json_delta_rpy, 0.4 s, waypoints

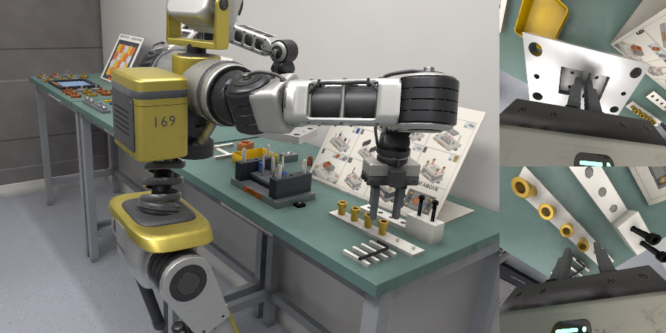R 369 -278 60, 0 0 -100, 90 -44 0, 41. L 371 144 159, 0 0 -100, 45 -90 0, 8. Base. Camera -422 -959 488, 51 80 -32, 85 -52 4

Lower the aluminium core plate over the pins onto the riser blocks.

{"right": {"position": {"x": -0.4, "y": -0.1, "z": 0.2}, "rotation": {"roll": 0.0, "pitch": -0.1, "yaw": 0.0}}, "left": {"position": {"x": -60.1, "y": -65.2, "z": 16.7}, "rotation": {"roll": -0.1, "pitch": 0.2, "yaw": -18.4}, "grip": 0.00}, "base": {"forward": -0.3, "left": 0.0, "turn_left": 0.0}}
